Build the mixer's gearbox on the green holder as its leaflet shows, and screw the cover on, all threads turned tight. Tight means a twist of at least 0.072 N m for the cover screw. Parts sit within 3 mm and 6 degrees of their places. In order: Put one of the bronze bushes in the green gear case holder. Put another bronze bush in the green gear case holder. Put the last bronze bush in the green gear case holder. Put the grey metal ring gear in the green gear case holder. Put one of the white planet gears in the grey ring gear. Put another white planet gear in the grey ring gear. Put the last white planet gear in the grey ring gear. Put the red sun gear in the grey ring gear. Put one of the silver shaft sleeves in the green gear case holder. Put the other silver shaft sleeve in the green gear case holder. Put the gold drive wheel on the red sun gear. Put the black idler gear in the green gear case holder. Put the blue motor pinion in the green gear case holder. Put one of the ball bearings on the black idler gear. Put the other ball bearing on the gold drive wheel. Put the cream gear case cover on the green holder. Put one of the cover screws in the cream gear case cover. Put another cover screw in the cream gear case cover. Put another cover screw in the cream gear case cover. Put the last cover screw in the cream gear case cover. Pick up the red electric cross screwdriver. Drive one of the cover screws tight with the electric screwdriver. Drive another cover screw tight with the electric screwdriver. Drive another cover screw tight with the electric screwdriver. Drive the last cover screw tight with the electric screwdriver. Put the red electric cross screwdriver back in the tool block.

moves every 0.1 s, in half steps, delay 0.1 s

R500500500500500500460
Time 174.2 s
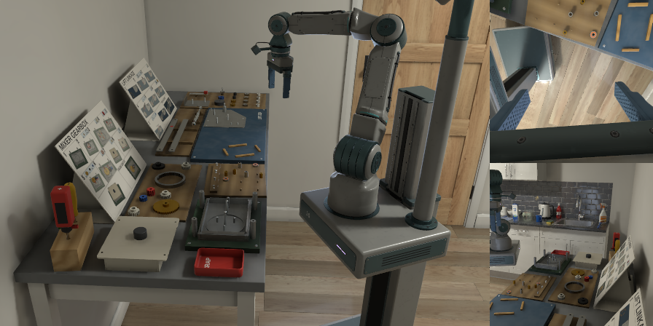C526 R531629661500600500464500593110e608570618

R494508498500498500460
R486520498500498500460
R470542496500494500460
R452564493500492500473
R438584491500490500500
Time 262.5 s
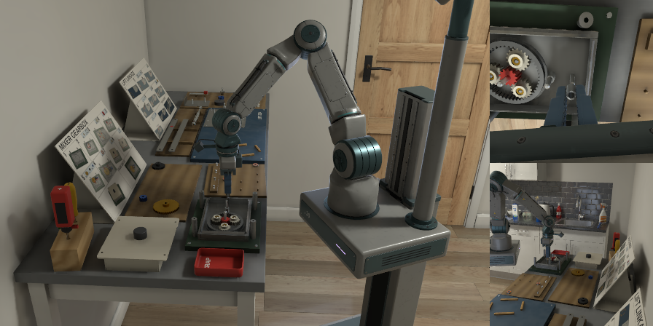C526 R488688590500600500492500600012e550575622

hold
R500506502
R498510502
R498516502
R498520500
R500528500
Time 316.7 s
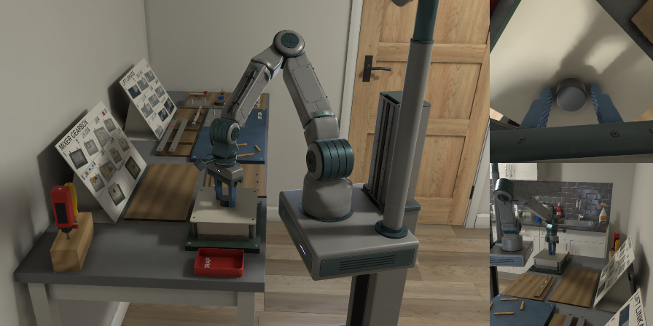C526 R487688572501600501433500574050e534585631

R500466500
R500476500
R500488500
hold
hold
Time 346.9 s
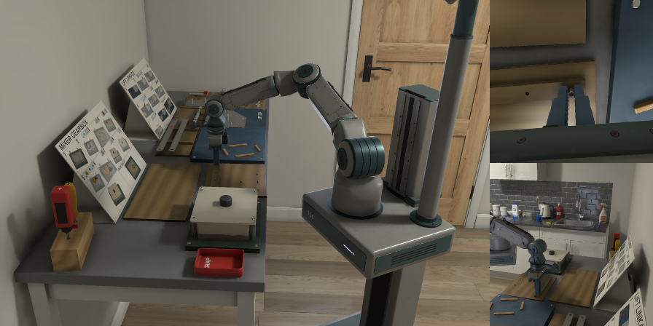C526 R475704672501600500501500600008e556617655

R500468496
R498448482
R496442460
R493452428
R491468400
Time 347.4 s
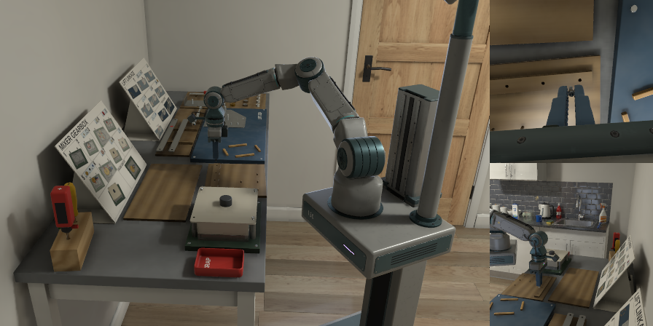C526 R474693664500600501501499600008e558609652

R489478384
R489478380
R491480382
R491480382
R489480382
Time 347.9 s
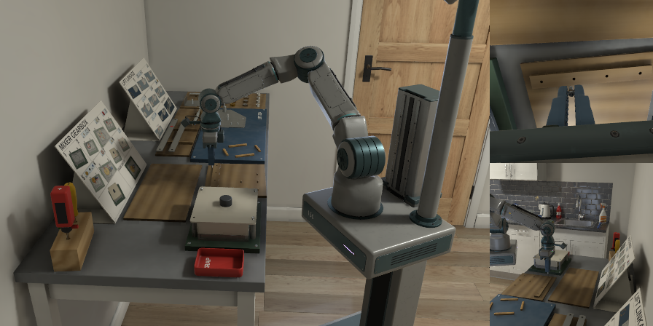C526 R472688635500600501501499600008e554599644

R489480382
R489480382
R489480382
R489482382
R489482380
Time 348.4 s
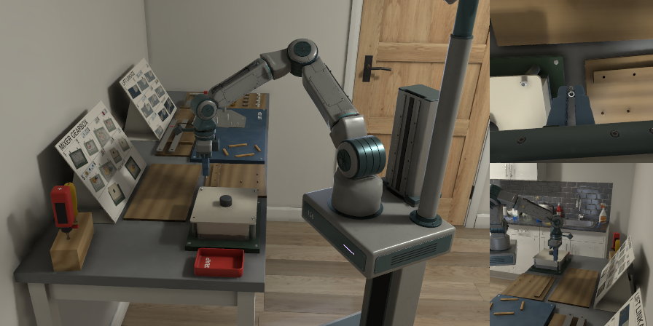C526 R469683605500600501501499600008e545591634

R489486380e454490457
R489488380
R489492382
R489492382
R489492386
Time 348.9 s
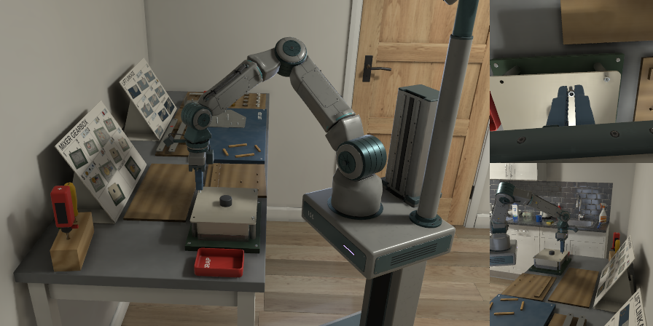C526 R466680574501600500501499600008e532589622

R489494392
R491500410
R495508430
R496514460
R498518482
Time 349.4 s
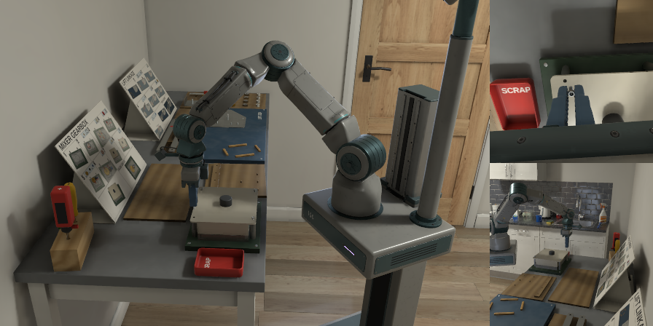C526 R465680554501600500501500600008e524589612

R500512496
hold
R500500500
hold
hold
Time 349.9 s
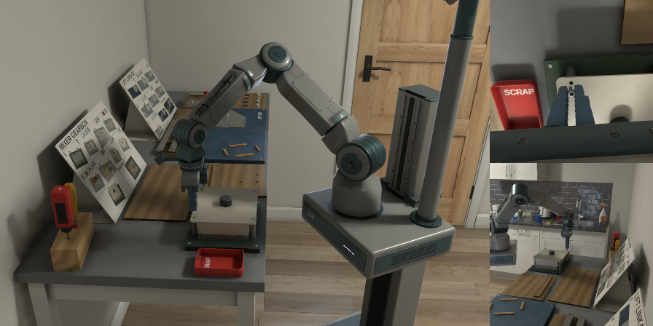C526 R464682553500600500501500600008e522590611

R500508500506500500500
R502514500510500500500
R502518498
R500516498
R500516502
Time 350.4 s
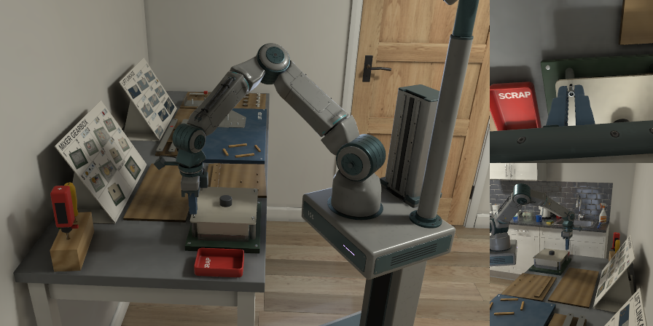C526 R464685553500600505501495600008e520591608

R500518500
R502516500
R500512500
R500506500
hold
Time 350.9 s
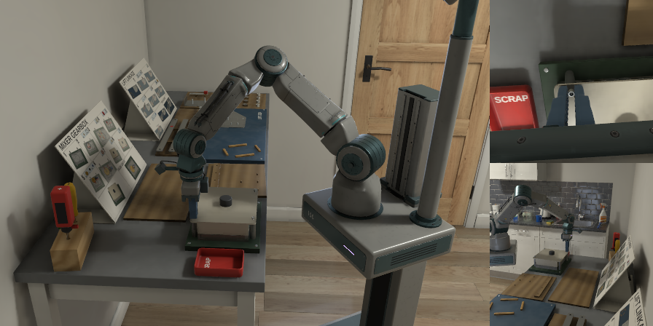C526 R465689553501600505501495600008e519592608

R500502500
hold
hold
R500502500500500500510
R500502500500500500508
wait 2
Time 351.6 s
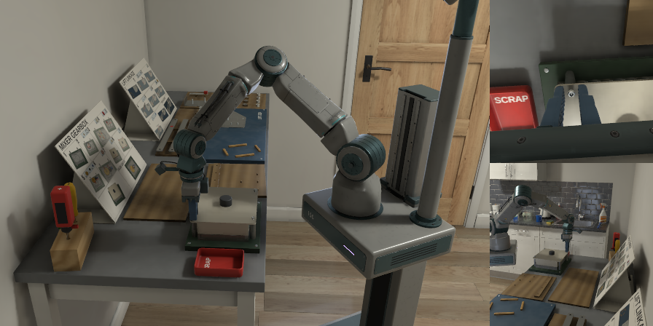C526 R465689553500600504501496600016e519592608

R500492500
R502480500
R516460504
R540442506
R564430511
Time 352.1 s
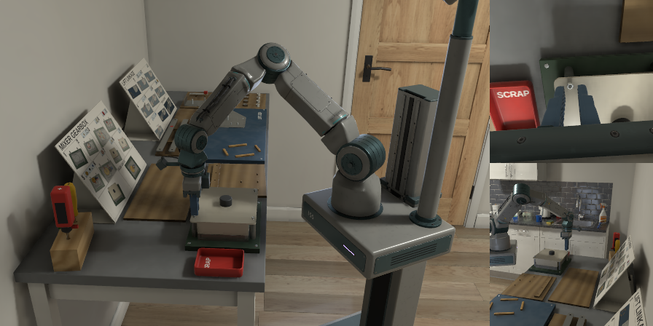C526 R468682554500600504501496600016e524588609

R580428513
R588430515
R590432515e594444513
R586432515e594452513
R582436515e592460511
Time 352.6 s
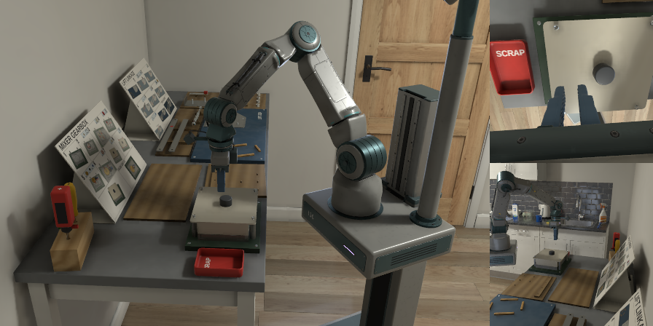C526 R487666557500600504501496600016e542575612

R572444513e582470511
R560454511e566482511
R542466506e546492511
R528478504e528498508
R516488502
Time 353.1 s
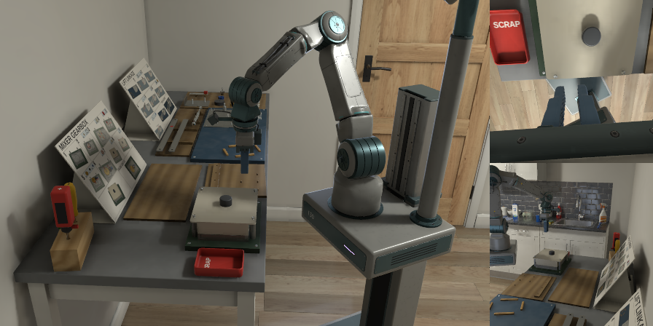C526 R502653559500600504501496600016e562568615

hold
hold
hold
B500500502
B500500506
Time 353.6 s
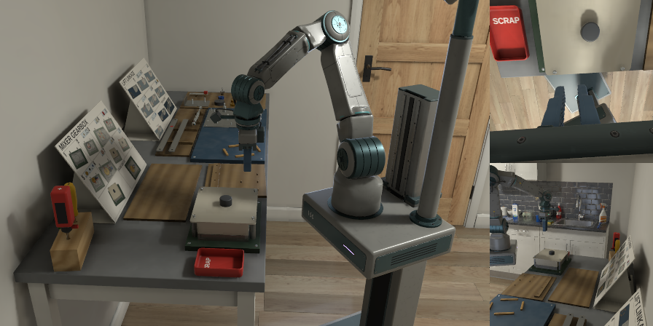C526 R503653559500600504501496600016e563568616

B500500514
R500500500502500500500 B500500522
B500500530
B500500537
B500500544
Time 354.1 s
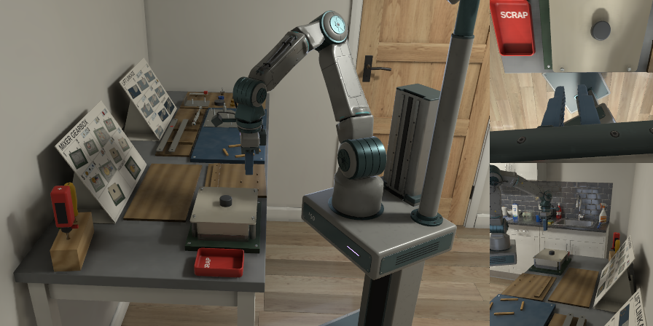C526 R504653553500600505495495600016e561567613

R500500498 B500500550
B500500556
B500500561
B500500567
B500500572
